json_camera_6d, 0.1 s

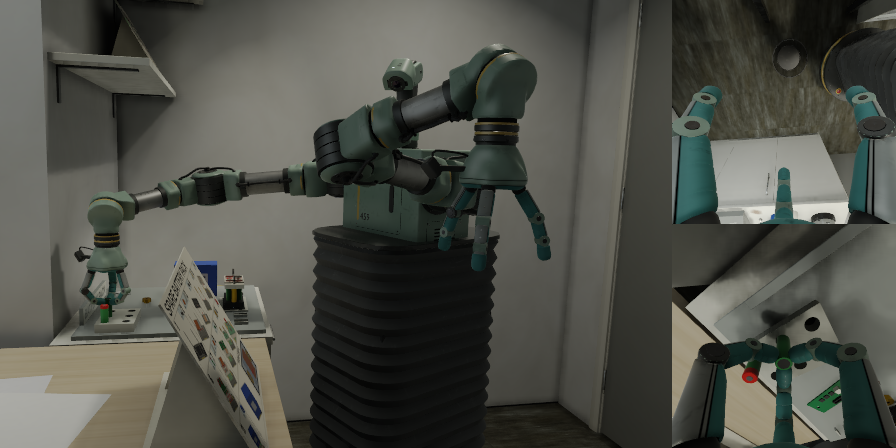R -572 202 1408, -3 99 14, 78 -6 63, 13, tips 0 -15 131, 13 7 132, -12 7 131. L 216 38 792, -3 99 13, -60 -12 79, 142, tips 0 82 147, 71 -41 147, -71 -41 147. Base. Camera 470, 3 -99 -13
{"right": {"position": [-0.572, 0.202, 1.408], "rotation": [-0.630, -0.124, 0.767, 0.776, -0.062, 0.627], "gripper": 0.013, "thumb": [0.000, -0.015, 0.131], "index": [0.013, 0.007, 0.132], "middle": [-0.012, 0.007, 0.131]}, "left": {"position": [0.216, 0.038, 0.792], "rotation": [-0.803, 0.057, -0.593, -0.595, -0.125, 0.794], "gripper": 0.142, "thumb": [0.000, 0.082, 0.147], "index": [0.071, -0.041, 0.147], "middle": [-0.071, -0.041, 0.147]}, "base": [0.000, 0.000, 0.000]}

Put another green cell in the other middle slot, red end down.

{"right": {"position": [-0.570, 0.178, 1.406], "rotation": [-0.630, -0.125, 0.767, 0.776, -0.061, 0.628], "gripper": 0.000, "thumb": [0.000, -0.005, 0.125], "index": [-0.001, -0.001, 0.121], "middle": [0.001, 0.000, 0.122]}, "left": {"position": [0.216, 0.038, 0.791], "rotation": [-0.803, 0.055, -0.594, -0.595, -0.124, 0.794], "gripper": 0.142, "thumb": [0.000, 0.082, 0.147], "index": [0.071, -0.041, 0.147], "middle": [-0.071, -0.041, 0.147]}, "base": [0.000, 0.000, 0.000]}
